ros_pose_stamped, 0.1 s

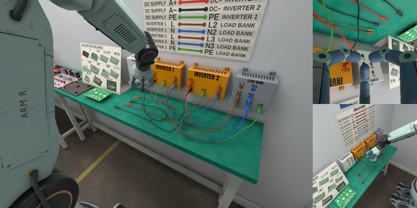R 488 154 190, 38 46 -80, -17 89 43, 17, tips 0 -17 133, 14 8 133, -14 8 132. Camera -2 -275 519, 66 47 -58, 55 -84 -6
pose: {position: {x: 0.4880, y: 0.1540, z: 0.1905}, orientation: {x: -0.037, y: 0.948, z: 0.236, w: 0.211}}
gripper: {position: 0.0167}
thumb: {thumb_x: 0.0000, thumb_y: -0.0166, thumb_z: 0.1330}
index: {index_x: 0.0143, index_y: 0.0079, index_z: 0.1325}
middle: {middle_x: -0.0139, middle_y: 0.0079, middle_z: 0.1321}

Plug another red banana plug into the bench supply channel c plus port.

pose: {position: {x: 0.4900, y: 0.1767, z: 0.1795}, orientation: {x: 0.078, y: 0.945, z: 0.277, w: 0.155}}
gripper: {position: 0.0170}
thumb: {thumb_x: 0.0000, thumb_y: -0.0168, thumb_z: 0.1331}
index: {index_x: 0.0142, index_y: 0.0078, index_z: 0.1324}
middle: {middle_x: -0.0138, middle_y: 0.0079, middle_z: 0.1322}
